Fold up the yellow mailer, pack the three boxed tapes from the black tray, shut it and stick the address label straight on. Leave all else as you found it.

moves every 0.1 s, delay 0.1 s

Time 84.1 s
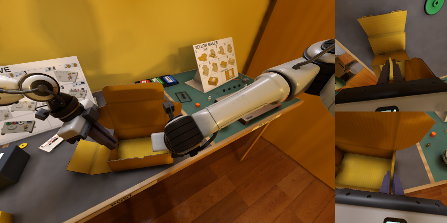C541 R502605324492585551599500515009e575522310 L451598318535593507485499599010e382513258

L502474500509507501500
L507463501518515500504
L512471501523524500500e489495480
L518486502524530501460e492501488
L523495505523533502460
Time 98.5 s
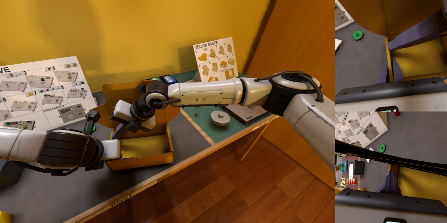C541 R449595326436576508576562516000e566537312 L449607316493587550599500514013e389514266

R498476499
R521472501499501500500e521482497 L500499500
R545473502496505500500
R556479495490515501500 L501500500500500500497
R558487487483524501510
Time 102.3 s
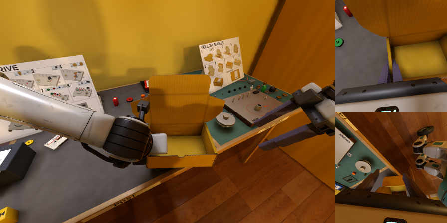C541 R572579314457589515466500406086e637538242 L482599316498587550600500504009e415509281

B511501551
L499500500 B513501559
L499500499500499500500 B514501566
B515501571
L500500500 B515501574
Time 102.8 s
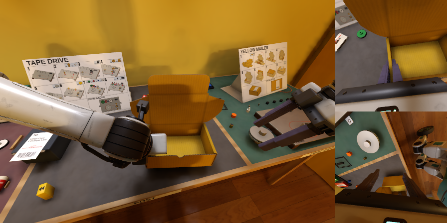C541 R571579314457589515467500406086e638538237 L482599316497587550600500505009e418509283

R499500500 B516501576
B516501576
B516501574
B515501571
B514501567
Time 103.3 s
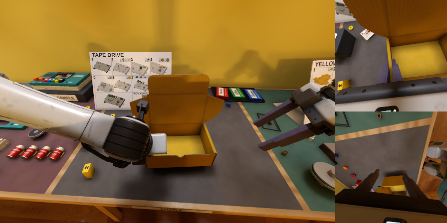C541 R571579314457589515467500406086e637538242 L482599316498587550600500505009e416509281

B513501561
B511501554
B509500545
L501499500 B507500535
R501500499 B505500525
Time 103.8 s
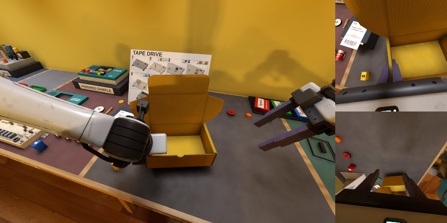C541 R571579314457589515467500406086e638538240 L482599316498587550600500505009e417509282

R501500499 B503500514
R501499499e499503499 L501499500
Re499504499
R501500500
L500500500
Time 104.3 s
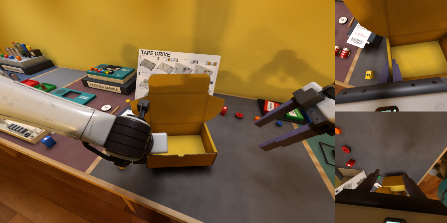C541 R572578314457589515467500406086e637539242 L482599316497587550600500505009e416509281

hold
hold
R520503522500514500500 L500506500
R540507544501529500500 L500511500
R547509550501533500500 L500513500
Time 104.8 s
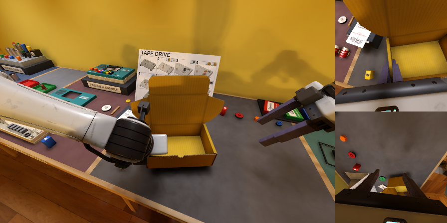C541 R578579321460589521453500412086e638538242 L482601316497587550600500505009e416510282

R547508550501534500500 L499513500
R547508550502534500500 L499510500
R548509549502534499500 L500506500
R548511548501534499500 L500504500
R548514549500535500500 L500504500
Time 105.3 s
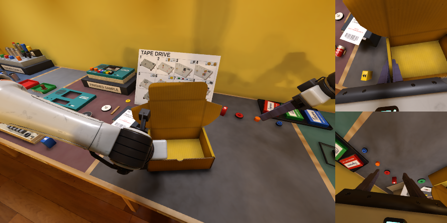C541 R606585351483589543407501463086e636537250 L482606316498586550600500505009e417513283

R547516548500535500500 L500506500
R547517547500535500500 L499507500
R546517546499535499500e483496543 L499506500499500500497e499503501
R545517544499533499500e477495548 L499505500e501502501
R540514540500529499500
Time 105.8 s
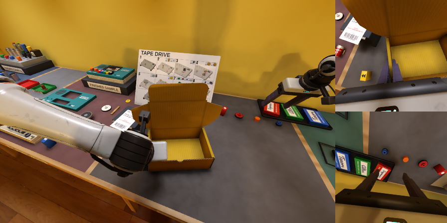C541 R632594377511590542404499527086e628535273 L482607316498586551600500505009e417514284

R532513532500525499500
R522508522500518499500
R513504513500510499500
R506502506501505499500
R502501503
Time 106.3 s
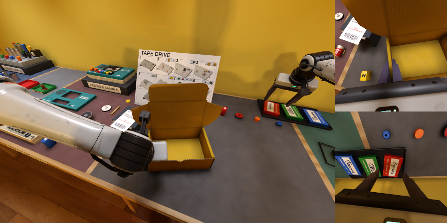C541 R642598387523590537415500553086e617536287 L482607316498586551600500505009e417514284

hold
hold
hold
hold
R497507498500500500497
R495514495
